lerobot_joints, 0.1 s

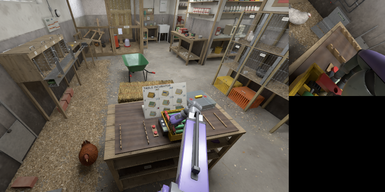R joints 38 87 42 36 -101 -125, 487 -215 978, 17 -2 -98, 8 100 0, 13, tips 15 32 122, 23 61 122, 5 60 122, -8 29 64, -17 31 56. Torso joints 704. Base. Camera 38 145 1696, 75 -23 -62, -29 -96 0
{"j1.pos": 38.4, "j2.pos": 87.3, "j3.pos": 41.5, "j4.pos": 35.7, "j5.pos": -100.5, "j6.pos": -124.9, "grip.pos": 14, "thumb_x.pos": 14.8, "thumb_y.pos": 32.1, "thumb_z.pos": 121.6, "index_x.pos": 23.3, "index_y.pos": 60.6, "index_z.pos": 122.2, "middle_x.pos": 5.4, "middle_y.pos": 60.0, "middle_z.pos": 122.5, "ring_x.pos": -7.6, "ring_y.pos": 29.1, "ring_z.pos": 63.9, "little_x.pos": -16.9, "little_y.pos": 30.7, "little_z.pos": 56.3, "t1.pos": 703.8, "forward.pos": 0.0, "left.pos": 0.0, "turn_left.pos": 0.0}

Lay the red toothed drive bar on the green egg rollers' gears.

{"j1.pos": 38.4, "j2.pos": 86.2, "j3.pos": 42.2, "j4.pos": 35.6, "j5.pos": -99.6, "j6.pos": -125.5, "grip.pos": 0, "thumb_x.pos": 15.2, "thumb_y.pos": 47.4, "thumb_z.pos": 116.4, "index_x.pos": 22.7, "index_y.pos": 54.6, "index_z.pos": 120.6, "middle_x.pos": 5.8, "middle_y.pos": 51.3, "middle_z.pos": 118.8, "ring_x.pos": -8.0, "ring_y.pos": 28.9, "ring_z.pos": 63.1, "little_x.pos": -16.5, "little_y.pos": 30.8, "little_z.pos": 57.3, "t1.pos": 703.8, "forward.pos": 0.0, "left.pos": 0.0, "turn_left.pos": 0.0}
